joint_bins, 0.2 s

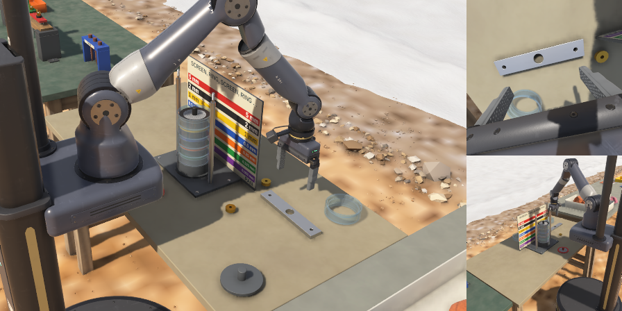R joints 20 57 80 1 42 -23, 527 -170 128, 1 0 -100, -4 100 0, 110. Torso joints 581. Base. Camera -381 -1077 975, 51 67 -53, 81 -58 5

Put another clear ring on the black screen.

133 151 90 128 144 124 255 128 128 128 128
